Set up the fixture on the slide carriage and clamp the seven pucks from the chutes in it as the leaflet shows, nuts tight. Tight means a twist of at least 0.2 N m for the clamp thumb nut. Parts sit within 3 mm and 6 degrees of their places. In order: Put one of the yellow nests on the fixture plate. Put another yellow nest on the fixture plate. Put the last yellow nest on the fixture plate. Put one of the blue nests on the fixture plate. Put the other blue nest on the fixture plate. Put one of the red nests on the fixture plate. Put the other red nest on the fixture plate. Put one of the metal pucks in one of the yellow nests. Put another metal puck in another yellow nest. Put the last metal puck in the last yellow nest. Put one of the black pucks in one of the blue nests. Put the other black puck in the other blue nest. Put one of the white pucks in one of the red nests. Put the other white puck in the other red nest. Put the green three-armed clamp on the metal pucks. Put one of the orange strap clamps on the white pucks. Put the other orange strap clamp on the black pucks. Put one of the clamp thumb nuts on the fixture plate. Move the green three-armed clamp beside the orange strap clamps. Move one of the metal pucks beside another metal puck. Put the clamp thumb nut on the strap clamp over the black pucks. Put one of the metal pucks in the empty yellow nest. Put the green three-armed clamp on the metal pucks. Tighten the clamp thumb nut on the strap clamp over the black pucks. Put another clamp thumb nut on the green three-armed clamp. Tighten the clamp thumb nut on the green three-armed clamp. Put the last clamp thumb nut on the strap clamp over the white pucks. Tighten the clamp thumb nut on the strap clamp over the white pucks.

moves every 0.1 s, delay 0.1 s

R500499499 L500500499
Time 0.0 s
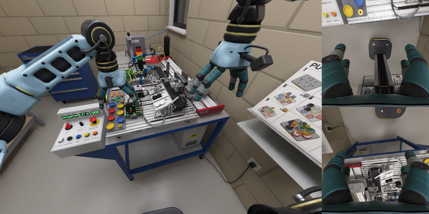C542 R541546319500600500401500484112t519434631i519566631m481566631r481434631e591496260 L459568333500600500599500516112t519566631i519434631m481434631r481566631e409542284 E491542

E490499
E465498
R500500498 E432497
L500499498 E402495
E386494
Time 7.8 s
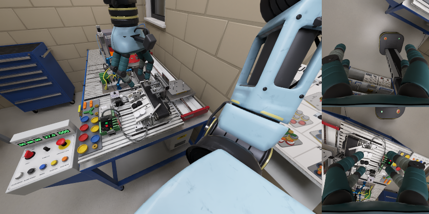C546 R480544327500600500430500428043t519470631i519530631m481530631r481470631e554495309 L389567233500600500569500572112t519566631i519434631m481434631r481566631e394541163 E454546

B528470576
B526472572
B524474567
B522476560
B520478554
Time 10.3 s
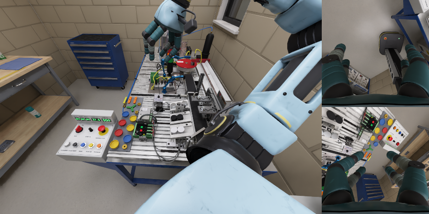C546 R499533347454589502422461452043t519470631i519530631m481530631r481470631e585516311 L389567233500600500569500572112t519566631i519434631m481434631r481566631e394541163 E454546

R509504522493503527500e521565523
R492506516492499526500e507565530
R475506508493494523500e492564537
R457506499495489520500e477556543
R441511489498483514500e460547546
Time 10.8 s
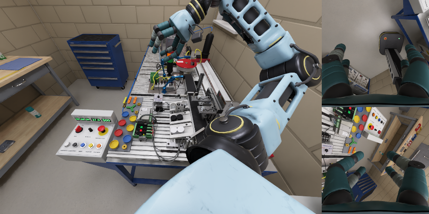C546 R495535354425566492443430456043t519470631i519530631m481530631r481470631e587543323 L389566234500600500569500572112t519566631i519434631m481434631r481566631e394541163 E454546

R428522480501478506500e448532546 Le501499500
R424537474505474497500e441518542 Le500500500
R426551470510471490500e439504535 Le500501499
R435561468514470484500e439496527
R446566467517471481500e443488520
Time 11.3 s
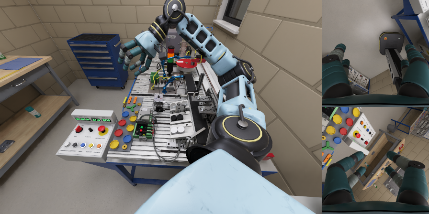C546 R465551344436570470461436434044t519470631i519530631m481530631r481470631e564551340 L389567233500600500570500572112t519566631i519434631m481434631r481566631e395541163 E454546

R458566470519472479500e445484515
R470562475521474479500e450479509
R480557482522475479500e454475504
R489550489522478480500e458476501
R496542496521481481500e464475498
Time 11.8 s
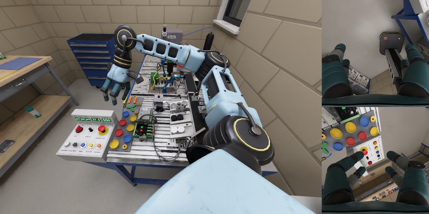C546 R453577334472593476478469407044t519470631i519530631m481530631r481470631e543543344 L389566233500600500569500572112t519566631i519434631m481434631r481566631e395541163 E454546

R501535502519484482500e469476496
R504528506517487485500e474477494
R506520508515489487500e479481494
R506514508512492490500e484486495
R505508506509494493500e487490496
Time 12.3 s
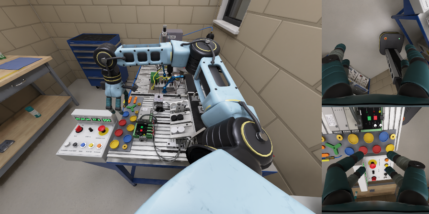C546 R454590337496600496493495400044t519470631i519530631m481530631r481470631e533534342 L389567233500600500569500572112t519566631i519434631m481434631r481566631e395541163 E454546

R503504504505497496500
hold
hold
hold
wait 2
R502509499
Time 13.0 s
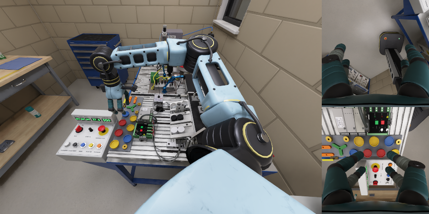C546 R454591338500600500496500400044t519470631i519530631m481530631r481470631e531533341 L389566233500600500570500572112t519566631i519434631m481434631r481566631e395541163 E454546

R502520500
R502537501
R502549502
R503556502500501500500
R503556502
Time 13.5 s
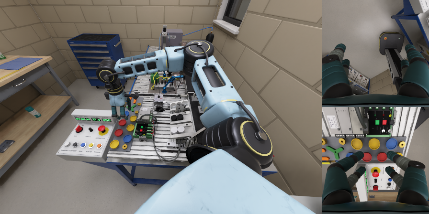C546 R455606339501600500495500400044t519470631i519530631m481530631r481470631e530539343 L389566233500600500569500572112t519566631i519434631m481434631r481566631e395541163 E454546

R503548501
R503536501
R502521500
hold
R501503499
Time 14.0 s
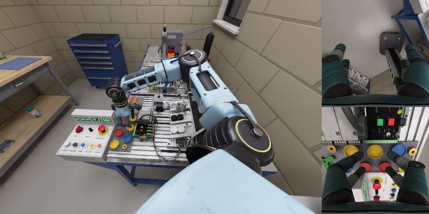C546 R455620339501600500495500400044t519470631i519530631m481530631r481470631e529544344 L389566233500600500570500572112t519566631i519434631m481434631r481566631e395541163 E454546

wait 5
R501499500
hold
R500499500
hold
hold
R501500500
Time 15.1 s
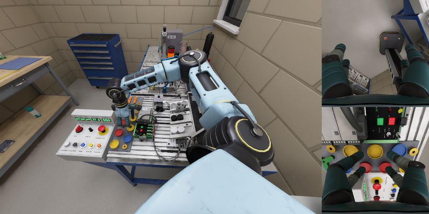C546 R455620339500600500495500400044t519470631i519530631m481530631r481470631e529544344 L389567233500600500570500572112t519566631i519434631m481434631r481566631e395541163 E454546

hold
R502504500
R502512500
R502521500
R502529500e494509500
R502531500
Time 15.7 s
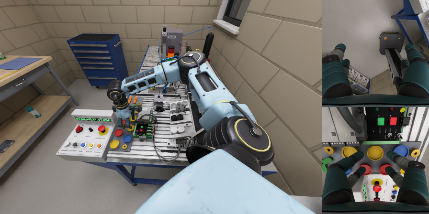C546 R455625339500600500495500400044t519470631i519530631m481530631r481470631e527547344 L389566233500600500570500572112t519566631i519434631m481434631r481566631e395541163 E454546

R501528500
R502521499
R501511499
hold
hold
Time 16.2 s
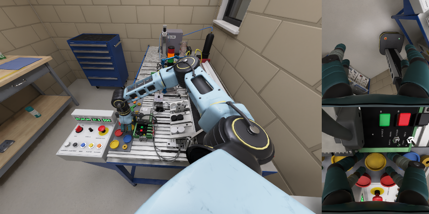C546 R455635339501600500495500400044t519470631i519530631m481530631r481470631e526550344 L389567233500600500570500572112t519566631i519434631m481434631r481566631e395541163 E454546

R501500500t500511500i500489500m500489500r500511500
hold
Rt500511500i500489500m500489500r500511500
Rt500501499i500497499m500497499r500503499
Rt500505498i500490497m500490497r500509497
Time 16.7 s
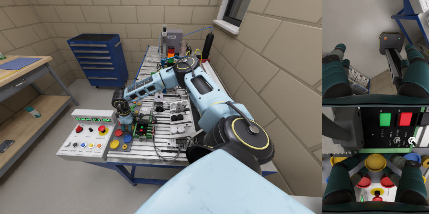C546 R455635340500600500495500400028t519479631i519523631m481523631r481478631e526550344 L389567233500600500569500572112t519566631i519434631m481434631r481566631e395541163 E454546

Rt500510496i500483494m500482494r500517494
Rt500512496i500482493m500481493r500518493
hold
Ri500483494
Rm500483494
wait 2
R501489500
R501477500
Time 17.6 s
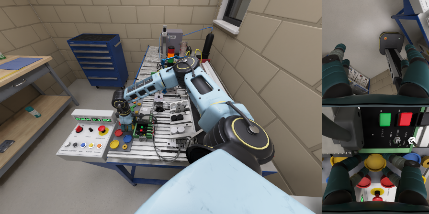C546 R455635340500600500495500400026t519479630i519521630m481521631r481479630e526550344 L389567233500600500570500572112t519566631i519434631m481434631r481566631e395541163 E454546

R502461500
R504448500
R511440503
R520439506
R534447512e538481498
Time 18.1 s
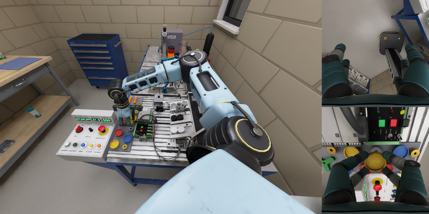C546 R457616340500600500495500400026t519479630i519521630m481521631r481479630e533542344 L389567233500600500570500572112t519566631i519434631m481434631r481566631e395541163 E454546

R547458517
R557471521
R563481524
R565487524
R566489524
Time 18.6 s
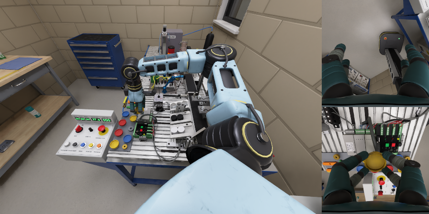C546 R477601348499600500495500400026t519479630i519521630m481521631r481479630e557541341 L389566233500600500569500572112t519566631i519434631m481434631r481566631e395541163 E454546

R566489524
R566489524
R566489522
R567489521
R567488519
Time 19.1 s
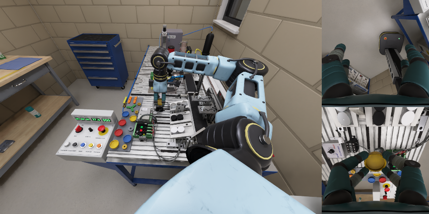C546 R504596359499600500495500400026t519479630i519521630m481521631r481479630e578551332 L389566233500600500569500572112t519566631i519434631m481434631r481566631e395541163 E454546

R568487517
R568486514t499510497r501512496
R568486512e525522472
R569486509e521518473
R569486507e520510473
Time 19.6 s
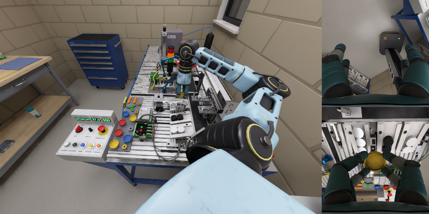C546 R532591366499600500495500400026t519479630i519521630m481519630r481481630e591560320 L389566233500600500569500572112t519566631i519434631m481434631r481566631e394541163 E454546

R569485505e519501473
R569484504e519493472
R570484503i501483494m501486495r501515495e519488470
R570486502e517484471
R570488500e516478471
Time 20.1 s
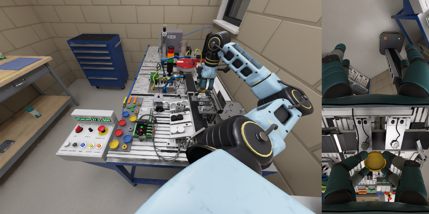C546 R561585369499600500495500400026t519479630i519521630m481519630r481479630e599559307 L389567233500600500570500572112t519566631i519434631m481434631r481566631e394541163 E454546

R570490499e514474471 Le500499501
R570493498e511470471
R571496497e508468474
R570502496e505467476
R567511495
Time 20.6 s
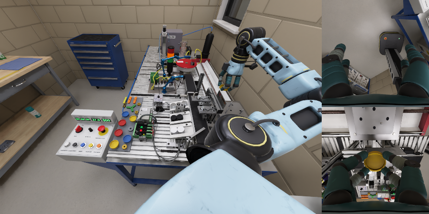C546 R590583369499600499495499400026t519479630i519521630m481520630r481479630e603547296 L389567234500600500569500572112t519566631i519434631m481434631r481566631e394541163 E454546

R558527496i501483494m501486495r501516495
R547542496i501483494m501486495r501516495
R535553497i501483494m501486495r501516495
R526556497i501483493m501486494r501516494
R517549497i501483494m501486495r501516494e502514498
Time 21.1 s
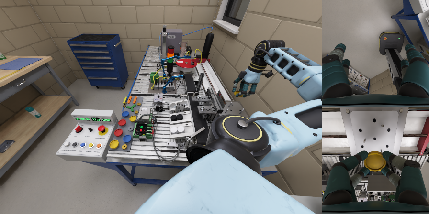C546 R610597368499600499495499400026t519479630i519521630m481519630r481479630e604546292 L389566234500600500570500572112t519566631i519434631m481434631r481566631e394541163 E454546

R509537498i501483494m501486495r501516494e501510498
R504522498i501483494m501485495r501516495e501508500
Ri501482494m501485495r501516495e500502498
Ri501482494m502485495r502516495
Ri502483494m502485495r502516494
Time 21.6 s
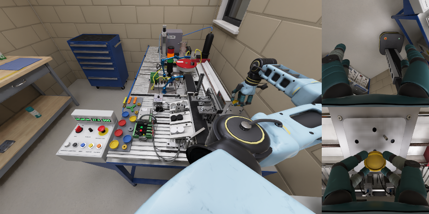C546 R613610367500600500495500400026t519479630i519521630m481520630r481479630e604549292 L389566234500600500569500572112t519566631i519434631m481434631r481566631e394541163 E454546

Ri502482494m502485495r502516494
Ri502482494m502485495r502516494
R499503499i502482493m502485494r502516494
R498510500i502482493m502485494r502516494
R498518500i502482493m502485494r502516494
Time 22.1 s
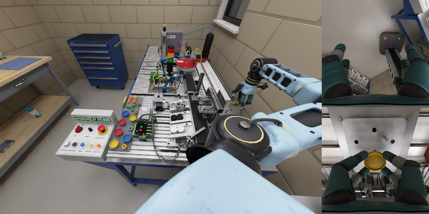C546 R613610368500600500495500400026t519479630i519521630m481520630r481480630e604549292 L389566234500600500570500572112t519566631i519434631m481434631r481566631e394541163 E454546

R498524500i502482494m502486495r502516495
R498525500i502482494m502486495r502516495
R499523500i502482494m502486495r502516495
R499517499i502482494m502486495r502516494
Ri502482494m502486495r502516494
